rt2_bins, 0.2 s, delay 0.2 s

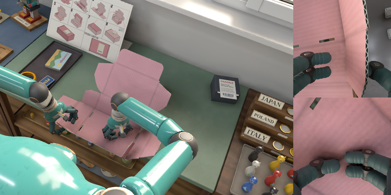R 467 -30 759, 0 1 -100, -71 70 1, 6, tips 0 -11 126, 12 12 127, -12 12 127. L 390 160 788, 20 -30 -93, -94 21 -27, 30, tips 0 24 129, 12 -23 131, -12 -23 130. Base. Camera -152 -328 1861, 61 20 -77, 44 -89 11

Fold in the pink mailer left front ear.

0 128 128 128 128 128 128 229 128 128 128 128 128 128 128 128 128 134 116 131 163 120 53 217 128 122 125 128 133 126 128 133 126 128 128 128
